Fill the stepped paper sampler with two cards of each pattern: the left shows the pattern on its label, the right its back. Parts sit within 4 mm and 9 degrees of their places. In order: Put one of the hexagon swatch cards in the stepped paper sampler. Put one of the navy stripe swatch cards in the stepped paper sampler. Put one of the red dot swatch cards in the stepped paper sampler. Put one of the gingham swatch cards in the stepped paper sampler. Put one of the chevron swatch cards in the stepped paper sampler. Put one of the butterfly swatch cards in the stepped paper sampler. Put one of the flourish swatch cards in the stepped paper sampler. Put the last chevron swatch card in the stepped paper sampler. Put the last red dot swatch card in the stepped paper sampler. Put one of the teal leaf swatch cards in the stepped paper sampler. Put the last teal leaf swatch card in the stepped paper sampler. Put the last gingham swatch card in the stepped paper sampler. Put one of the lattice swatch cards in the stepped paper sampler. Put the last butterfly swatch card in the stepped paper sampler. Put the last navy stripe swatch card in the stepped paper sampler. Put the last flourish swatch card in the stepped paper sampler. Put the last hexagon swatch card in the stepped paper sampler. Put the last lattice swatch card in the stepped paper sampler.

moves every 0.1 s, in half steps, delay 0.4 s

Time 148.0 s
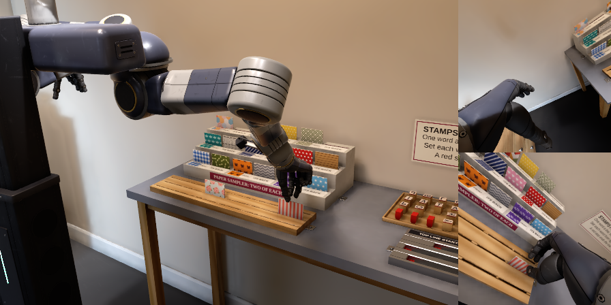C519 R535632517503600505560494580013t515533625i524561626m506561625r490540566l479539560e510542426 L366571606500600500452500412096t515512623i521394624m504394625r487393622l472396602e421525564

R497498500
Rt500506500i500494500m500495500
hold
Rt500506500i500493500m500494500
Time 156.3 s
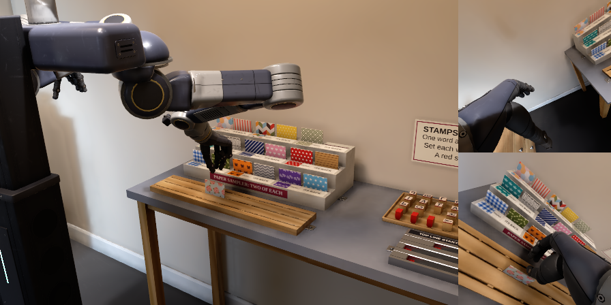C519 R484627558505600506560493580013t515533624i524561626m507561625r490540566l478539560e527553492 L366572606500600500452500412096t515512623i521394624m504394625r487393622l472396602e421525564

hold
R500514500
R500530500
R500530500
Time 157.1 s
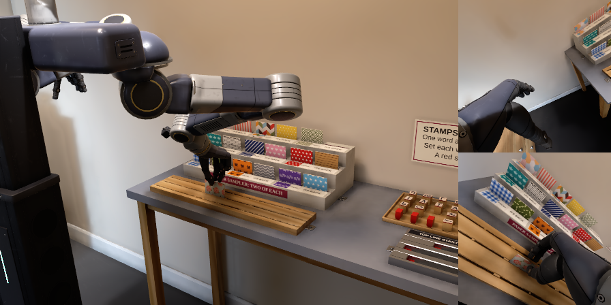C519 R483634556504600505560494580013t515533624i524561626m507561625r490540566l478539560e526559491 L366572606500600500452500412096t515512623i521394624m504394625r487393622l472396602e421525564

Rt500504500i500494500m500495500
Rt500505500i500493500
Rt500505500i500492499m500494500
Rt500505500i499494499m500494500
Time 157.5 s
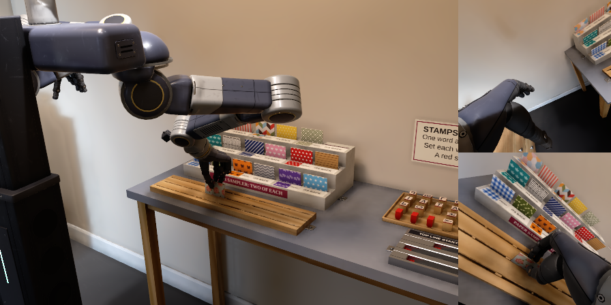C519 R483637556504600505560493580013t515533624i524561626m507561625r490540566l478539560e526560492 L366572606500600500452500412096t515512623i521394624m504394625r487393622l472396602e421525564

R499496498t500505500m500494500
R500480500t500503499m499499499
R506460501t500504498i499497499r500500498l501500498
R531444505499500498500r500500497e509448479
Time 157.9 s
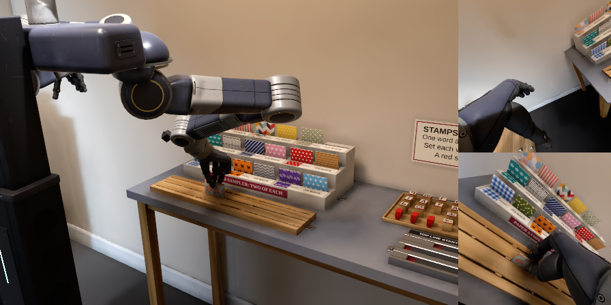C519 R483637556504600505560493580003t515537624i524554626m507556626r490540566l478539560e526560491 L366572606500600500452500412096t515512623i521394624m504394625r487393622l472396602e421525564

R557436510499500496500t501506498i499496499m500497499l501500497e511430465
R575434515501500494500m500496499r500500497e506428454
R583436516501500494500e502428449
R588438515499502496500r499501498l500501498
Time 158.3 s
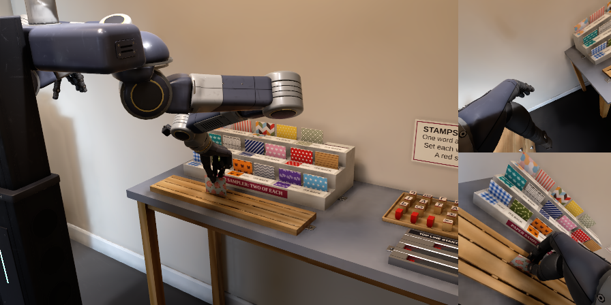C519 R484631557504600505560494580000t515538624i524552626m506554625r490541565l479539559e527557490 L366572606500600500452500412096t515512623i521394624m504394625r487393622l472396602e421525564

R589440517499502496500
R589442517501500494500e496478451
R589444517501500494500e497492458
R592448517502500496500e498508467
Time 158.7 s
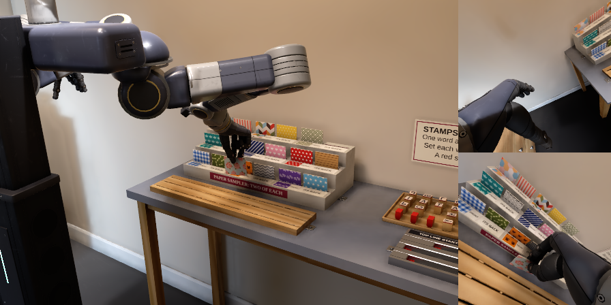C519 R501617560508600505560491580000t515538624i524551626m506553625r491540562l479539556e528542481 L366571606500600500452500412096t515512623i521394624m504394625r487393622l472396602e421525564

R593448519501500494500e500504476
R593452516501500494500e497492490
R593454519501500494500e500502497
R595456518501502494500e504520505
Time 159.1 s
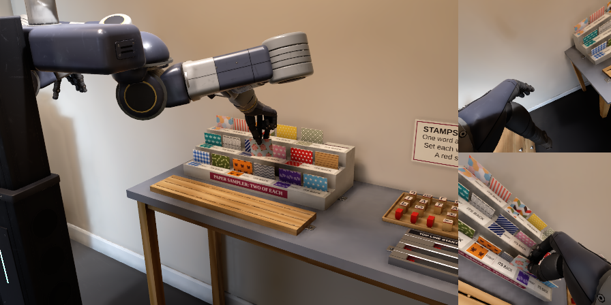C519 R522605564512599505560489579000t515538624i523551626m506553625r490541561l479540555e527534471 L366572606500600500452500412096t515512623i521394624m504394625r487393622l472396602e421525564

R596462517501502494500
R597466518500500493500
R599474520500500493500
R597490518500500493500e504514536
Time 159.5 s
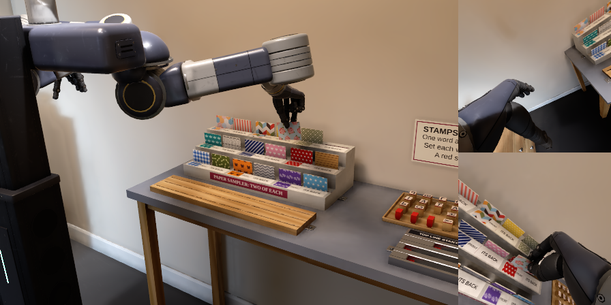C519 R543594569515599505560487579000t515538624i523551626m506553625r490541561l479540555e527534467 L366572606500600500452500412096t515512623i521394624m504394625r487393622l472396602e421525564

R592510517500500493500e504520539
R564536513501500494500e504528532
R532556506501500494500
R510554500
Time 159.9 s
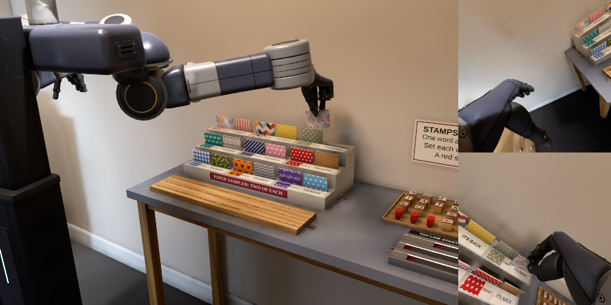C519 R565588573518598504560485579000t515538624i523551626m506553625r490541561l479540555e528537471 L366571606500600500452500412096t515512623i521394624m504394625r487393622l472396602e421525564

R499538498
R496518498
hold
R497498500
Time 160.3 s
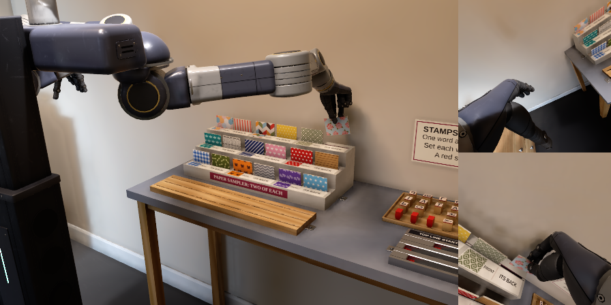C519 R578597576522597504559483579000t515538624i523551626m506553625r490541561l479540555e529543477 L366572606500600500452500412096t515512623i521394624m504394625r487393622l472396602e421525564

hold
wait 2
R496498501
hold
R494498499t500506499m500498500
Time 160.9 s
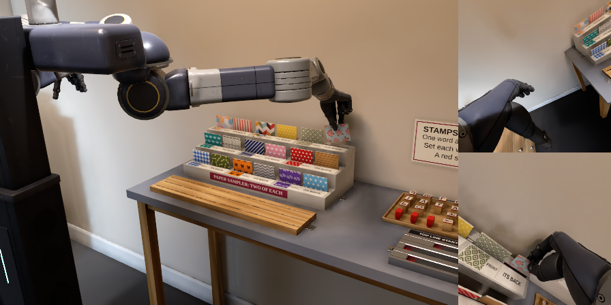C519 R578601576522597505559483579000t515538624i523551626m506553625r490541561l479540555e529546477 L366571606500600500452500412096t515512623i521394624m504394625r487393622l472396602e421525564

hold
hold
hold
R499500498506510501500
R498504497510518503500
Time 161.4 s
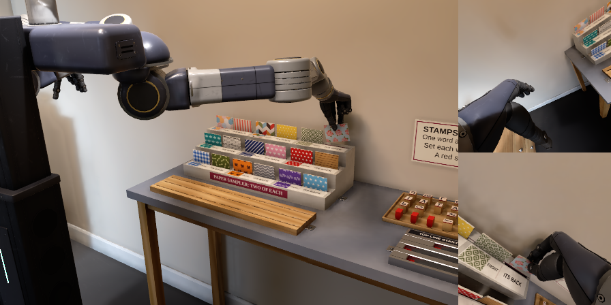C519 R578601576522597505559483579000t514538625i523551626m506553626r490541561l479540555e529546477 L366572606500600500452500412096t515512623i521394624m504394625r487393622l472396602e421525564

R496508498507512502500
R496510498
R494510495
R491510491
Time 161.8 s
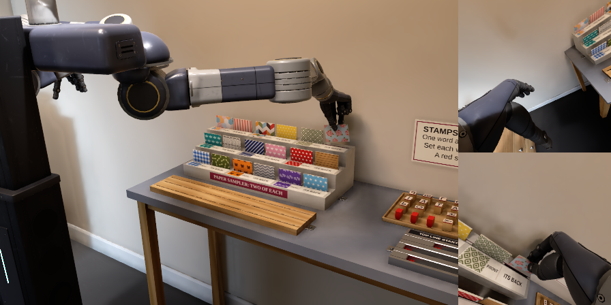C519 R578602576522597506563481575000t514538625i523551626m506553626r490541561l479540555e529546477 L366571606500600500452500412096t515512623i521394624m504394625r487393622l472396602e421525564

R492508496501500502500
R494506502504500505500
R500504503506500508500e500506503
R504506499508498511500e499508496
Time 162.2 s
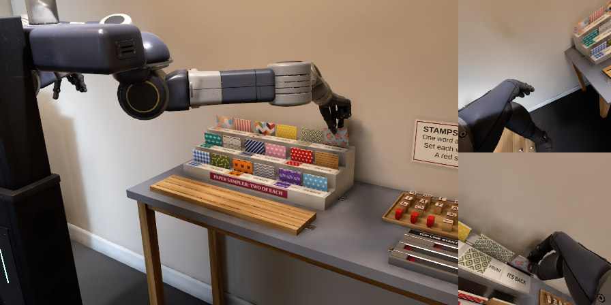C519 R577604575521597507566480573000t514538625i523551626m506553626r490541561l479540555e529548476 L366572606500600500452500412096t515512623i521394624m504394625r487393622l472396602e421525564

R506508495509498513500
R507508492510500510500
hold
R499500498501500502500
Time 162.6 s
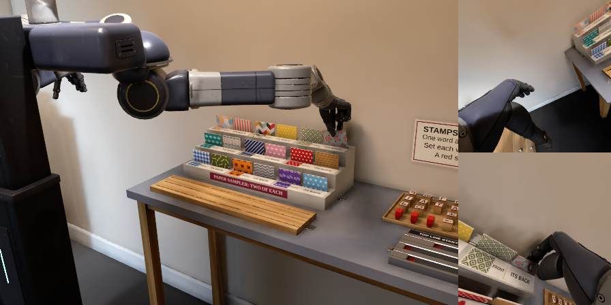C519 R577606575517598510566481573000t514538625i524551626m506553626r490541561l479540555e529549476 L366571606500600500452500412096t515512623i521394624m504394625r487393622l472396602e421525564

hold
hold
R496496498t501505498i500498499m500498498
Rt500502500i500499500m500499500
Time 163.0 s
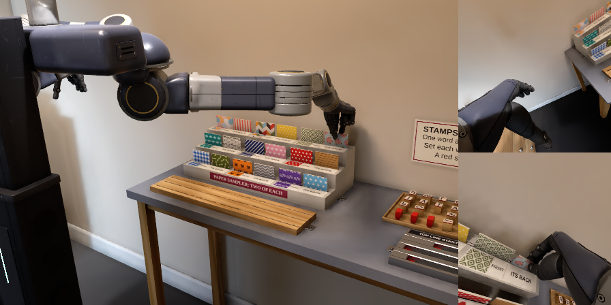C519 R578608575511598515567481572000t514538625i524551626m506553626r490541561l479540555e529552474 L366571606500600500452500412096t515512623i521394624m504394625r487393622l472396602e421525564

R496496495t500499500i500501500m500501500
R495492496t500498500i500502500m500502500
R495470496t500496500i500503500m500503500
R495450496t500495500i500506501m500504500
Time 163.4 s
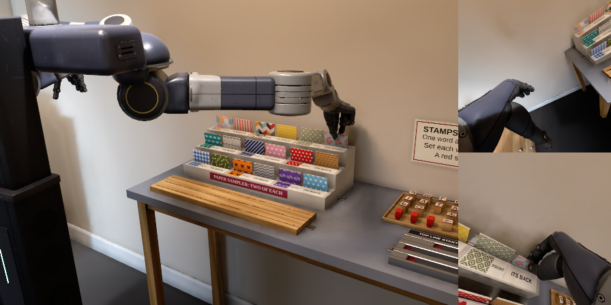C519 R578608575510598515567482572000t514538625i524552626m506554626r490541561l479540555e529552474 L366572606500600500452500412096t515512623i521394624m504394625r487393622l472396602e421526564

R495460496t500495499i501512499m500506499r500500502l500500502e499508498
Rt501498499i500506499r500499503l500499503e498542504
Ri501508499m500502499l500498503e495560506
Ri500502500r500500502l500499503e491564509
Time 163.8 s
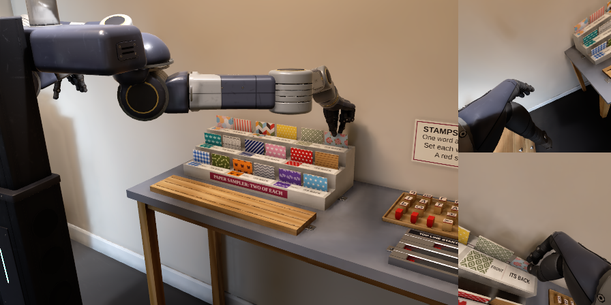C519 R578604574510598515567482572004t514535625i523552626m506556626r490541561l479540555e529551473 L366572606500600500452500412096t515512623i521394624m504394625r487393622l472396602e421526564

Rr500500502e489564515
Rr500500502e486562518
Re485556521
Rl501500500e483552525
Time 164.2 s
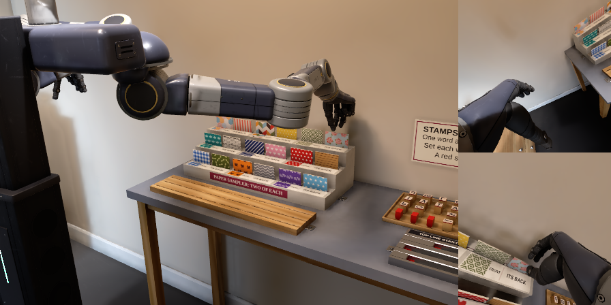C519 R578601574510598515567482572014t515533624i524561626m506561625r490540564l478539558e528558473 L366572606500600500452500412096t515512623i521394624m504394625r487393622l472396602e421525564

Re481550529
Re478548531
Re478544534
R497496500e477540536
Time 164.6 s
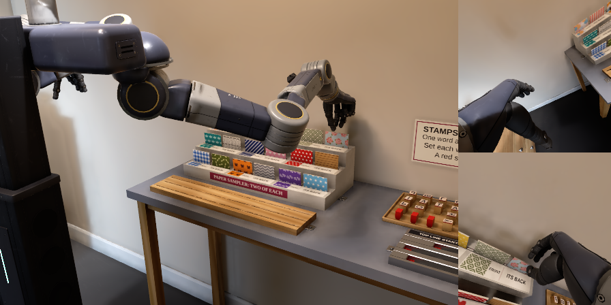C519 R578601574510598515567482572014t515533624i524561626m506561625r490540566l478539560e525571476 L366572606500600500452500412096t515512623i521394624m504394625r487393622l472396602e421525564

Re475536538
R491492491502496499500t500494500i500506499m500506500e477532526
R474474472502488496500t500487500i500514499m500513500e485526493
R458460449502480493500
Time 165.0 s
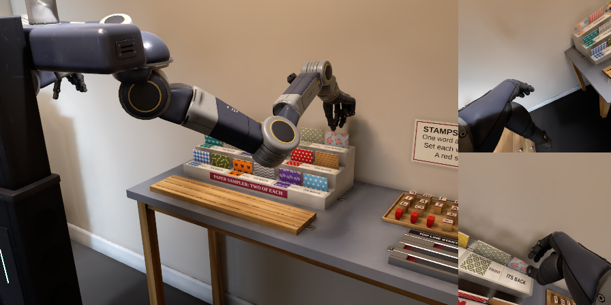C519 R578601574510598515567482572014t515533624i524561626m506561625r490540566l479539559e521582482 L366572606500600500452500412096t515512623i521394624m504394625r487393622l472396602e421525564

R445462431504476495500i500508500
R435474421505474496500
R431484419505476496500m500501500
R431488419502480496500
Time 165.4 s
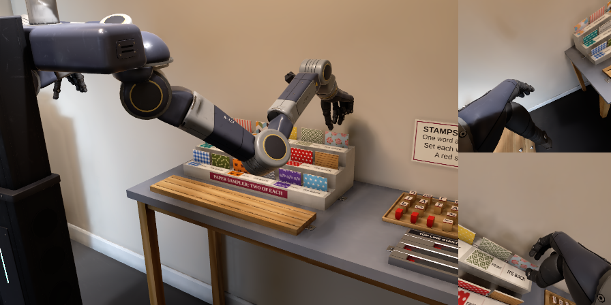C519 R574597570511598517562480576030t515524624i524570625m506570625r490540566l479539559e516589485 L366572606500600500452500412096t515512623i521394624m504394625r487393622l472396602e421525564

R431492419502484499500
R431496419502486499500e456534450
R431498419502490499500e453532453
R431500422500492500500
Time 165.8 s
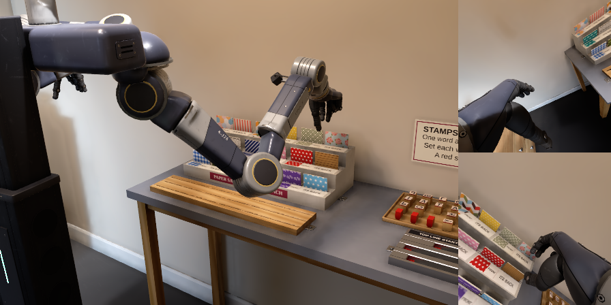C519 R563592555512597522549475584040t515520624i524574625m506574625r490540566l479539559e511597473 L366571606500600500452500412096t515512623i521394624m504394625r487393622l472396602e421525564

R437500430501494502500
R448500442501496502500
R460502455
R472502468498498501500
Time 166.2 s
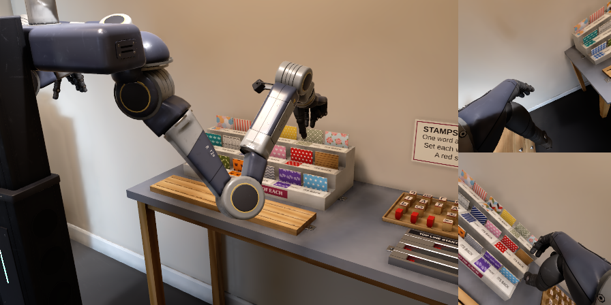C519 R547591536512596525540472588040t515520624i524574625m506574625r490540566l479539559e500606462 L366571606500600500452500412096t515512623i521394624m504394625r487393622l472396602e421525564

R484500485
hold
R497498500
hold
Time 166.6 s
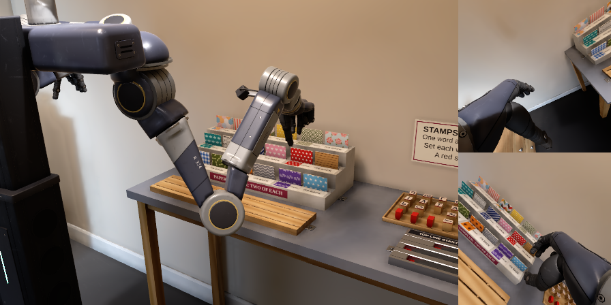C519 R537592524511596526538472588040t515520624i524574625m506574625r490540566l479539559e491612458 L366572606500600500452500412096t515512623i521394624m504394625r487393622l472396602e421525564

hold
hold
hold
hold
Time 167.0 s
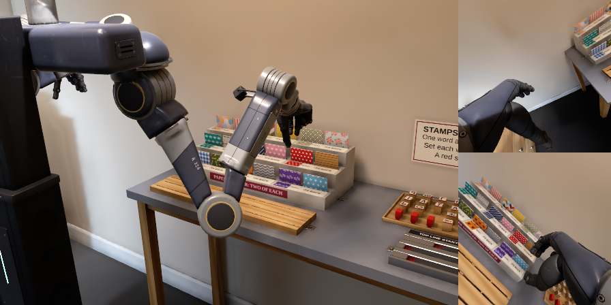C519 R536592523511596525537472589040t515520624i524574625m506574625r490540566l479539559e489612457 L366572606500600500452500412096t515512623i521394624m504394625r487393622l472396602e421525564

hold
hold
hold
hold
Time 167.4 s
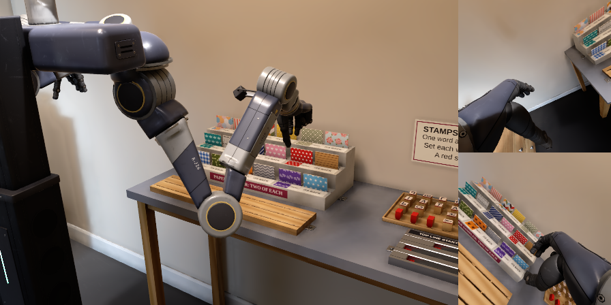C519 R536592523511596525537472589040t515520624i524574625m506574625r490540566l479539559e489612457 L366572606500600500452500412096t515512623i521394624m504394625r487393622l472396602e421525564

hold
hold
hold
hold
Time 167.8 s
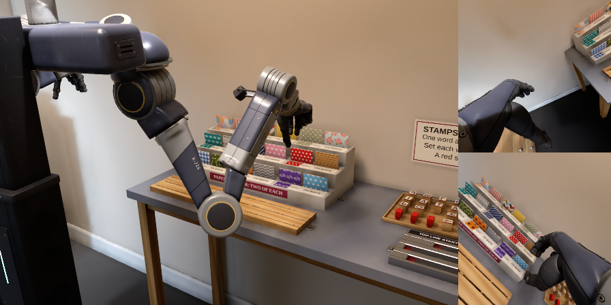C519 R536592523511596525537472589040t515520624i524574625m506574625r490540566l479539559e489612457 L366572606500600500452500412096t515512623i521394624m504394625r487393622l472396602e421525564

done
